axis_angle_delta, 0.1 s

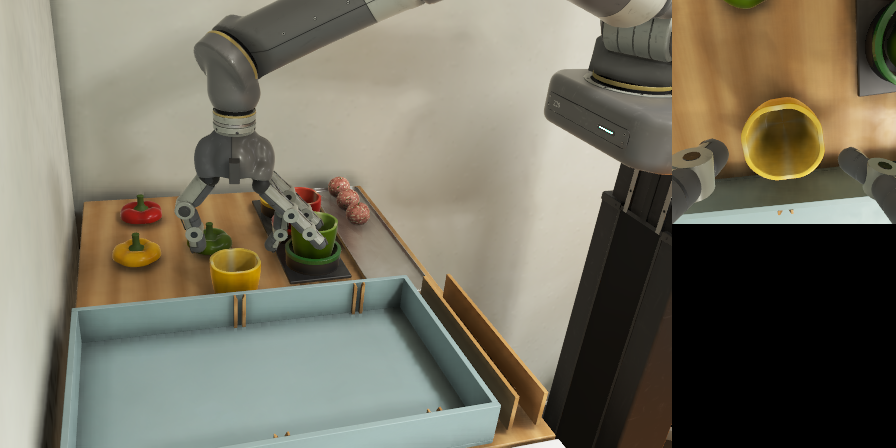R 684 -33 105, -1 -2 -100, -99 17 1, 87, tips 0 -56 176, 30 125 157, 0 54 178, -30 124 157. Camera 835 862 596, -29 -84 -45, -95 29 7

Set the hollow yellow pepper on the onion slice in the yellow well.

position: 0.0 0.0 -0.2; rotation: 0.77 -0.60 -0.22 1.3; gripper: 8.7; thumb: 0.0 0.0 0.0; index: 0.0 0.0 0.0; middle: 0.0 0.0 0.0; ring: 0.0 0.0 0.1
